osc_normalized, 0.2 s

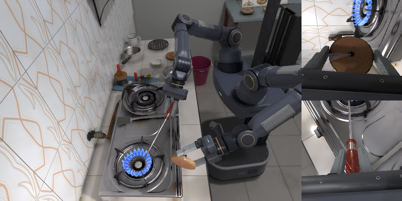R 503 271 196, 37 51 -78, 81 -59 0, 25. L 485 546 227, 94 6 -35, -35 1 -94, 92. Base. Camera 569 955 932, 1 -73 -69, -99 8 -11

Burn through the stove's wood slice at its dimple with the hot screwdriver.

[0.000, 0.000, 0.000, 0.000, 0.000, 0.000, 1.00, 0.000, 0.000, 0.000, 0.000, 0.000, 0.000, -0.49, 0.000, 0.000, 0.000]
